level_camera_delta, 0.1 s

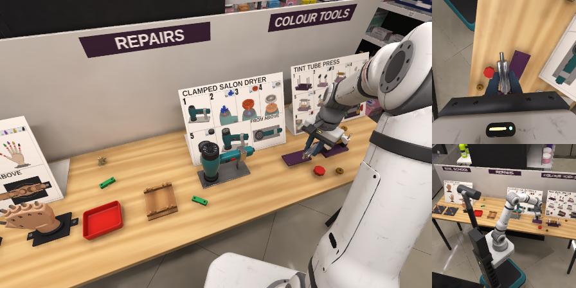R 344 554 480, -1 100 -1, -66 0 75, 22. Base. Camera 669, 0 74 68, 100 0 0

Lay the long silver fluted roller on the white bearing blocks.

R553496537500514499489 B500500500
